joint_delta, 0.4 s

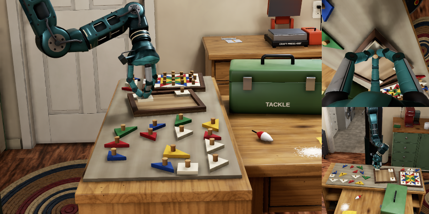R joints -26 12 98 -43 -107 -100, 432 93 975, 0 -1 -100, -38 93 -1, 8, tips 0 -12 152, 11 6 152, -11 6 152. Torso joints 845. Base. Camera 524 -1511 1407, -3 96 -29, 100 2 -3

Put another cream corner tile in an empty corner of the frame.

R500503495506501505492t500505498i493495496m507495496 B500500500
